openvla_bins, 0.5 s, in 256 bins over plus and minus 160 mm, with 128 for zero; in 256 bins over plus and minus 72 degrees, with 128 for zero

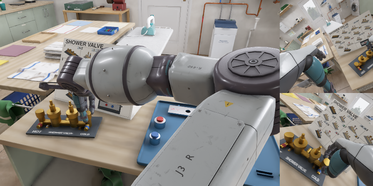R -203 79 800, 0 86 51, -1 -51 86, 29, tips 23 32 153, 34 83 155, 8 82 154. L -560 -127 677, 1 86 51, -22 50 -84, 119, tips 21 14 152, 30 -130 154, 6 -130 154. Camera 547, -1 -86 -51

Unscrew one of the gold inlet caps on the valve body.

128 128 128 129 208 176 64 127 128 128 128 128 128 129 129 128 128 128 128 128 128 128 255 128 128 128 128 128 128 128 128 128
